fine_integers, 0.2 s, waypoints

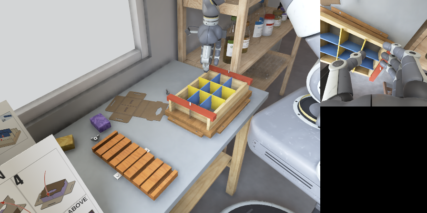R 579 -92 147, -2 2 -100, 60 -80 -3, 43, tips 0 -35 176, 30 33 179, 0 32 178, -30 32 178. Camera -114 569 675, 67 -39 -62, -55 -84 -6
57939,-9209,14693,-29507,-9906,166,4320,0,-3451,17599,3034,3274,17861,0,3198,17824,-3034,3212,17831

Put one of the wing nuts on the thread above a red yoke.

60671,-4657,14638,-28468,-13079,96,4335,0,-3486,17592,3034,3288,17855,0,3211,17818,-3034,3225,17825
